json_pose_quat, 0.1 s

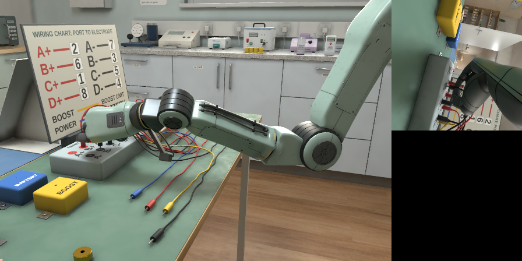R 738 186 802, 67 -61 -43, 70 71 9, 0, tips 23 42 129, 25 66 131, 8 54 75, -14 52 67. Base. Camera 235 881 1084, 31 -90 -30, -94 -33 1
{"arm": {"position": [0.738, 0.186, 0.802], "rotation": [0.506, 0.345, 0.772, -0.168], "gripper": 0.000, "thumb": [0.023, 0.042, 0.129], "index": [0.025, 0.066, 0.131], "middle": [0.008, 0.054, 0.075], "ring": [-0.014, 0.052, 0.067]}, "base": [0.000, 0.000, 0.000]}

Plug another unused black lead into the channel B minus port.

{"arm": {"position": [0.738, 0.186, 0.800], "thumb": [0.024, 0.051, 0.125], "index": [0.027, 0.059, 0.128], "middle": [0.008, 0.054, 0.076], "ring": [-0.014, 0.051, 0.068]}}
